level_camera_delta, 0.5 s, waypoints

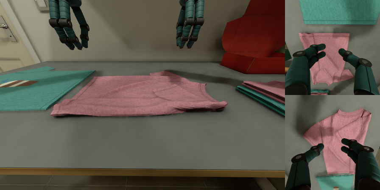R 125 12 341, 0 100 1, -2 1 -100, 45, tips 0 -31 145, 12 31 147, -12 30 147. L -187 16 323, 0 100 -1, 1 1 100, 33, tips 0 24 144, 12 -25 146, -12 -26 145. Base. Head 0 31. Camera 161, 0 52 85, 100 0 0

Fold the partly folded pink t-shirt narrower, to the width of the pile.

R487562612500498501501t500500500i500500499m500500500 L496561565501499500503t500503502i500500501m500500501 B500500500 E499500
